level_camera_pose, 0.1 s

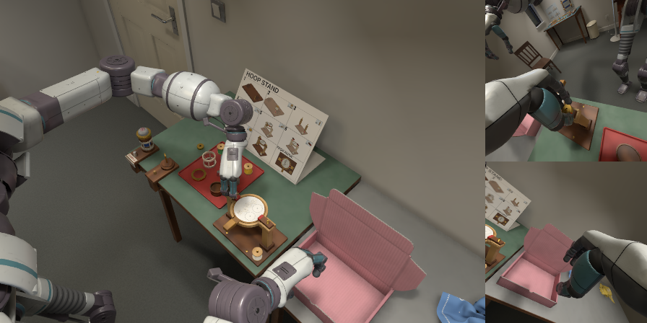R 110 840 369, 31 94 15, 70 -33 64, 56, tips 21 20 153, 30 96 155, 6 96 154. L -66 981 754, 0 100 -1, 4 1 100, 20, tips 22 -38 153, 34 -79 154, 8 -79 154. Base. Camera 1164, -2 75 66, 100 3 0
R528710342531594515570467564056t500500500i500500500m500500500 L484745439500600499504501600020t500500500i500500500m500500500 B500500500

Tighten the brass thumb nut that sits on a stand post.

R528710342531594515570467564055m500499500 L484745438499600500549500587006t500488497i499506498m500505498
